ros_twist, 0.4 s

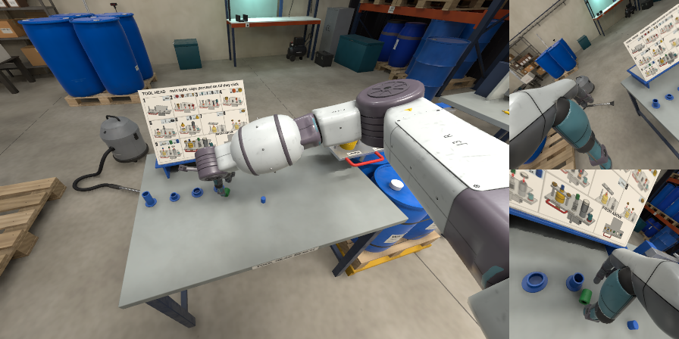R 747 -31 59, -1 0 -100, 89 -46 -1, 33, tips 21 21 153, 22 95 155, 8 54 93. L 635 544 434, 1 0 -100, -100 -1 -1, 119, tips 21 14 152, 30 -130 154, 6 -130 154. Base. Head -14 44. Camera 219 -20 646, 70 -18 -69, -24 -97 0

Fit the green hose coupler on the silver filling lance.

right_twist: {linear: {x: 0.005, y: 0.000, z: -0.024}, angular: {x: 0.00, y: -0.01, z: 0.03}}
right_gripper: {position: 0.033}
right_thumb: {thumb_x: 0.000, thumb_y: 0.000, thumb_z: 0.000}
right_index: {index_x: 0.000, index_y: 0.000, index_z: 0.000}
right_middle: {middle_x: 0.000, middle_y: 0.000, middle_z: 0.000}
left_twist: {linear: {x: 0.000, y: 0.000, z: 0.000}, angular: {x: 0.00, y: 0.00, z: 0.00}}
left_gripper: {position: 0.119}
left_thumb: {thumb_x: 0.000, thumb_y: 0.000, thumb_z: 0.000}
left_index: {index_x: 0.000, index_y: 0.000, index_z: 0.000}
left_middle: {middle_x: 0.000, middle_y: 0.000, middle_z: 0.000}
cmd_vel: {linear: {x: 0.000, y: 0.000}, angular: {z: 0.000}}
head: {pan: 0.00, tilt: 0.00}
